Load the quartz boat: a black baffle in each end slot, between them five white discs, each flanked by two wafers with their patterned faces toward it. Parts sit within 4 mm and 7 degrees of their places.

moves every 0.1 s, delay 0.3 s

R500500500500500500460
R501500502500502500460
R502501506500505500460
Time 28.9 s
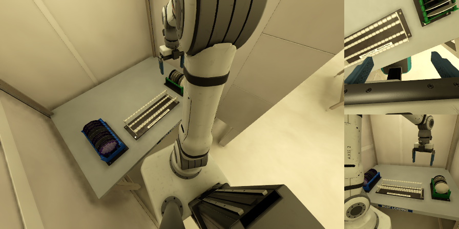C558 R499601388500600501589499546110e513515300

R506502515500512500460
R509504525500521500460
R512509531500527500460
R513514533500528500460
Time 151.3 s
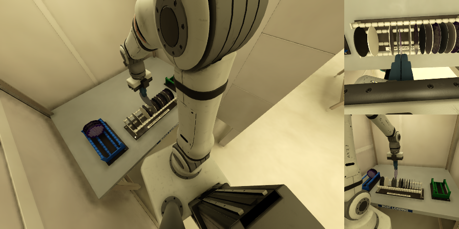C558 R462624357500600501567500574000e506515294

R500520500
R500511500
R500504500
R500501500
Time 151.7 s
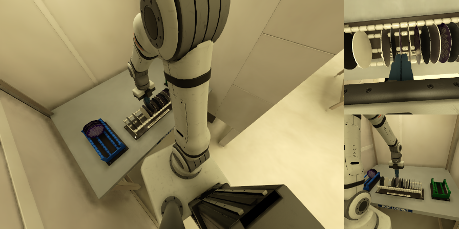C558 R463638358500600500568500574000e501517301

hold
hold
hold
R500500500
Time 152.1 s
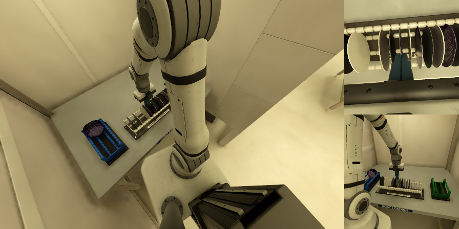C558 R463640358500600500568500574000e500517302

R500503500
R500505499
R500506499
R500506500
R501506500
R500506500
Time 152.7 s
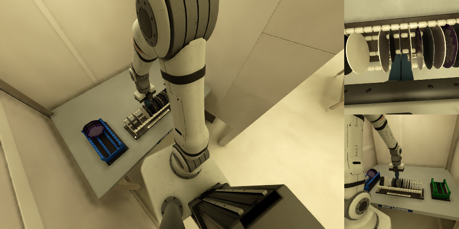C558 R462642358500600501568500574000e500517303

R500506500
R500505500
hold
hold
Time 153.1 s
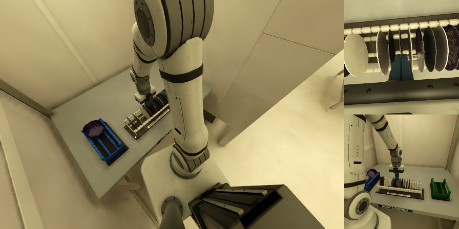C558 R462644358500600500568500574000e499518305

hold
R500500500500500501510
R500500500500500501509
R500500500500500500500
hold
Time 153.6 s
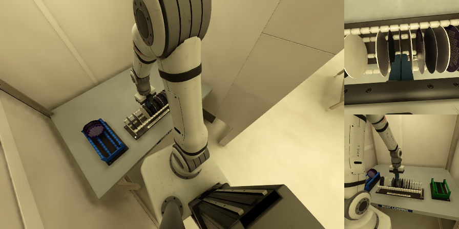C558 R463645358499600500568500574003e498518305

R500496500
R500490500
R500480499
R498470499500499500500
